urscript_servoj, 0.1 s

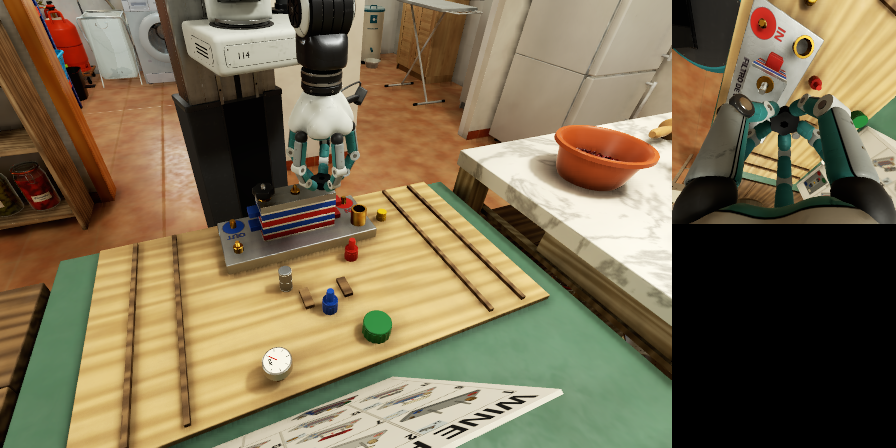R joints 10 26 123 0 31 31, 490 -74 167, 1 0 -100, 76 -65 1, 31, tips 0 -23 146, 23 -7 146, 14 19 146, -14 20 146, -22 -7 146. Torso joints 754. Base. Camera 914 -370 481, -61 48 -63, 60 80 3
servoj([0.1712, 0.4463, 2.1443, -0.0020, 0.5405, 0.5426])
rq_move(205)
set_thumb([0.000, -0.023, 0.146])
set_index([0.023, -0.007, 0.146])
set_middle([0.014, 0.019, 0.146])
set_ring([-0.014, 0.020, 0.146])
set_little([-0.022, -0.007, 0.146])
set_torso([0.754])
set_base([0.000, 0.000, 0.0000])

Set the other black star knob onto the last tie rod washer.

servoj([0.1372, 0.3644, 2.2187, 0.0075, 0.5569, 0.2632])
rq_move(229)
set_thumb([0.000, -0.008, 0.138])
set_index([0.004, -0.002, 0.135])
set_middle([0.002, 0.003, 0.135])
set_ring([-0.003, 0.002, 0.135])
set_little([-0.003, 0.001, 0.135])
